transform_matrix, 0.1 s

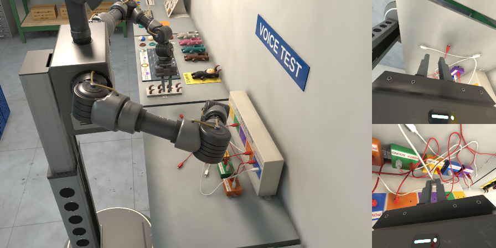R 543 -67 144, 31 38 -87, -56 81 15, 12. L 390 390 152, -2 -34 -94, 100 4 -3, 24. Base. Camera 180 -1137 1086, 16 78 -60, 98 -20 0
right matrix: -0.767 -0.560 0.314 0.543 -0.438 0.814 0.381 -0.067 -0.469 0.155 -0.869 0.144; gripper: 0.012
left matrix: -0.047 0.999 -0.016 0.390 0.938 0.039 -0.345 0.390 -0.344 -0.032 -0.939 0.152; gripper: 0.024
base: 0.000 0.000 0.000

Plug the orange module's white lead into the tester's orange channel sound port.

right matrix: -0.860 -0.204 0.467 0.584 -0.043 0.942 0.333 -0.093 -0.508 0.267 -0.819 0.143; gripper: 0.000
left matrix: -0.047 0.999 -0.016 0.390 0.938 0.039 -0.344 0.390 -0.343 -0.032 -0.939 0.152
